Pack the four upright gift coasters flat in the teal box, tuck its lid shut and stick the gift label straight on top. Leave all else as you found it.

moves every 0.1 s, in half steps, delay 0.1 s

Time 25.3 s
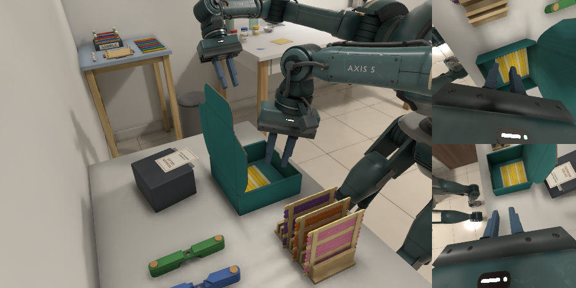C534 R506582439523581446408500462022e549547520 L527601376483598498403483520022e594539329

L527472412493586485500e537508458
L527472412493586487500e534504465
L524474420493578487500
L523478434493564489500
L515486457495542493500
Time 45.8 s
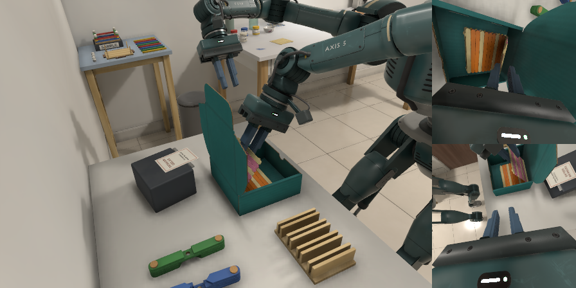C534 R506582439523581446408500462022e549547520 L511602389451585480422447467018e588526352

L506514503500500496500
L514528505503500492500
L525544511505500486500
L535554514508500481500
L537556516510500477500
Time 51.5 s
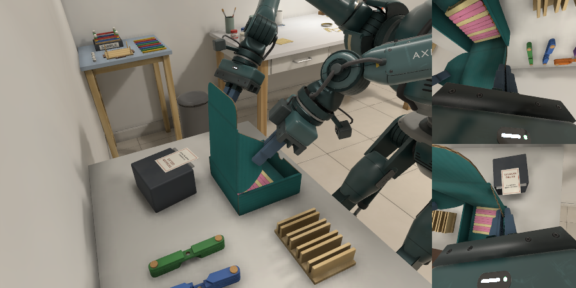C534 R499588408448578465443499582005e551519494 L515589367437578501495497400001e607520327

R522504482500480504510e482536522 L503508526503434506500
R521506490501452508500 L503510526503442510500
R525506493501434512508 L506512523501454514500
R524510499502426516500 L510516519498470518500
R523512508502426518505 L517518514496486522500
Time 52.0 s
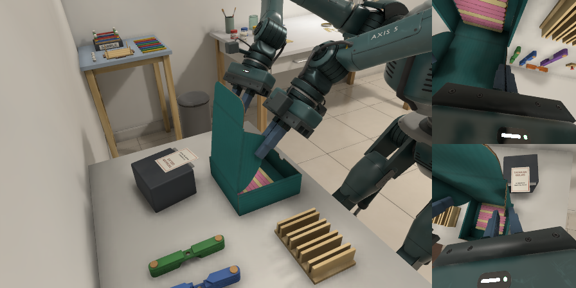C534 R505589405456575450421493560022e548529504 L516590372435569468544500410001e597518342

R521516514504426523500 L519520512494498523500
R520518516507428525500e496568554 L519522508492502523500
R518522518509432529500e496566542 L519526508487504525500e479520510
R518526518507440531500e500550534 L521528506485508527500e472544495
R516528516507448533500 L521532506481512528500e468564481
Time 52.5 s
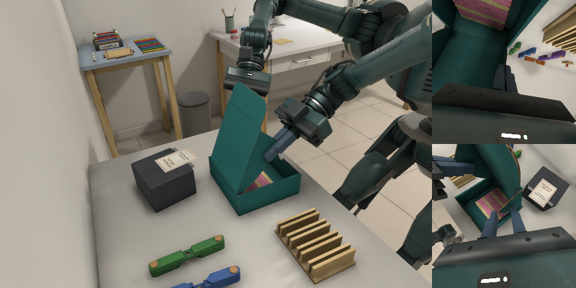C534 R510594409479571433404472501028e548543517 L521595374420547462544503410001e593522345

R517530514506454535500 L520534502479514528500e466580480
R513528513507462531500 L516530502481512524500e472572483
R507520509506474523500 L510524501486508517500e481554490
R501502508501484514515 L506516501491504509500e488534495
R493480511495488506500
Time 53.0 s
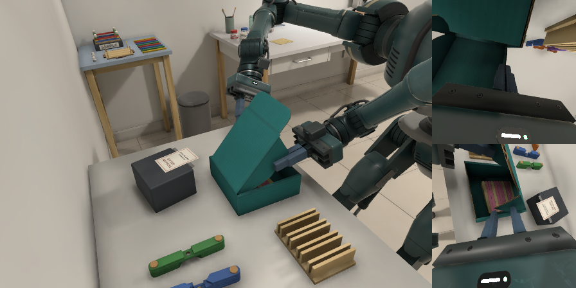C534 R513600413484569430419450469028e549549521 L525601375408520466535497406001e587537342

R484452514492492501500 L500506500500500498500
R477422512490494501500 L500504500
R480400500490496503500
R485394486493498505500
R508410467497500506500e496458477
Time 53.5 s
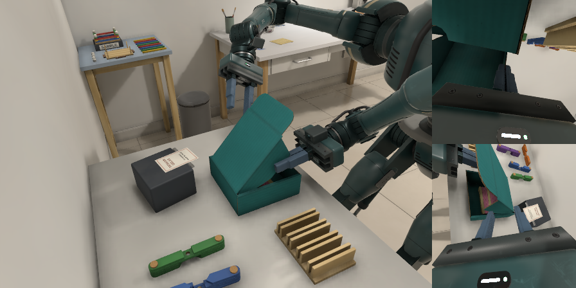C534 R509582414486563424423445468043e551547523 L525601375408518466534496406001e586538342

R536438441498500504500e492452465
R557470434
R560500448
R549522471
R535538490
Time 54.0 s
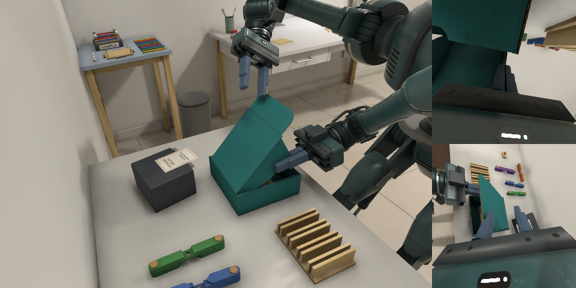C534 R520572401485562423424443469042e549538516 L525601375408518466534496406001e586538342

R518546498
R502548496
R487546493
R477544490
R473538489500500500484
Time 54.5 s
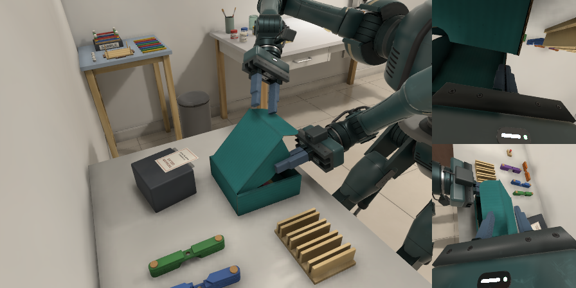C534 R523581400485562423424443469043e548541516 L525601375408519466534497406001e586538342

R475530489
R481520492500500500481
R488510497
R492504499500502500491
R496502500
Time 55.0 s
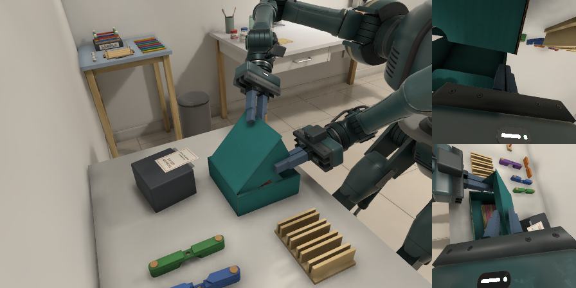C534 R518588398486562423424444468016e545545513 L525601375408519465535496406001e586538342

R498502500500500502500
hold
hold
hold
R498502500500500500504 L502502500502502498517
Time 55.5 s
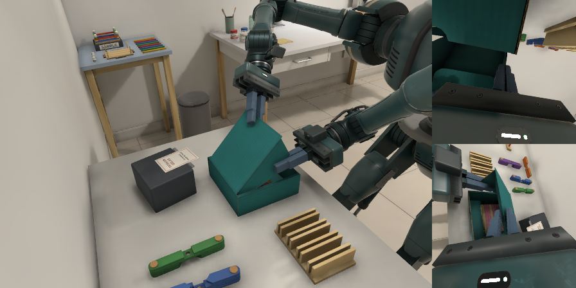C534 R518588398485562423424443469012e545545513 L525601375408519465535496406001e586538342

hold
L500500500
R500500500500500500497
hold
R500500500500500500492
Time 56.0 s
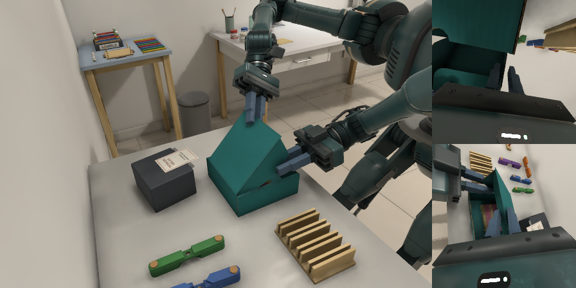C534 R517588398485562423424443469014e545545513 L525602375408520466534496406018e587538342

hold
R500500500500500500508
hold
hold
hold
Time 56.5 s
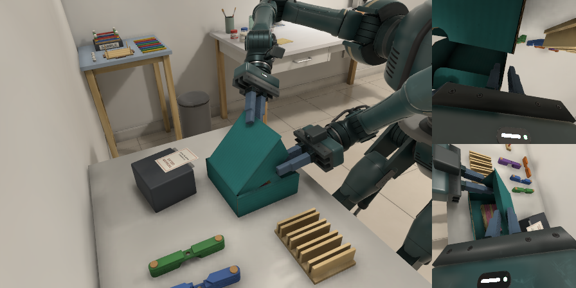C534 R517588398485562423424443469016e545545513 L525601375408520466534497406018e587537341

hold
hold
R502500500502500498500 L519496506e501510492
L541492514e501518486
R504502500500500498500e502492498 L562488521
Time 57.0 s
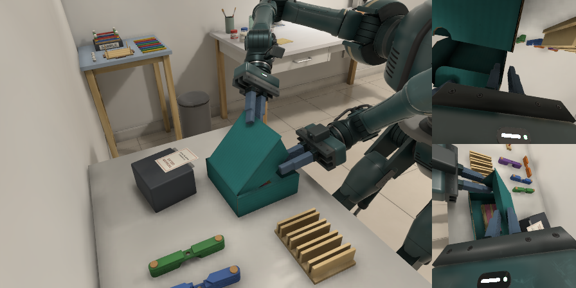C534 R518588398486563423424444468016e545544513 L529601377408520466534497406018e587539340

R506504501500500498500e502494500 L570484519
R510510503 L565480497
R514516505 L549482471498502500500
R517524508 L522488464489512487500
R519530508500498500500 L497494474481524472492e560452444
